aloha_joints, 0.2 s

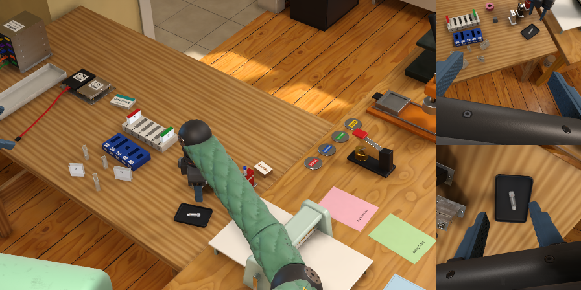R joints 54 20 -44 71 -133 102 123, 948 -160 91, 1 1 -100, -100 2 -1, 52. L joints 50 43 -20 103 84 -84 148, 845 288 436, 39 -66 -64, -91 -39 -15, 110. Torso joints 733. Camera -462 -304 1571, 73 4 -68, 1 -100 -5
[0.865, 0.750, -0.358, 1.799, 1.467, -1.460, 2.577, 1.00, 0.937, 0.349, -0.776, 1.247, -2.327, 1.778, 2.146, 0.47, 0.733]

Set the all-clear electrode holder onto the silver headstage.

[0.864, 0.750, -0.357, 1.800, 1.467, -1.460, 2.577, 1.00, 0.934, 0.328, -0.787, 1.206, -2.345, 1.765, 2.178, 0.47, 0.733]
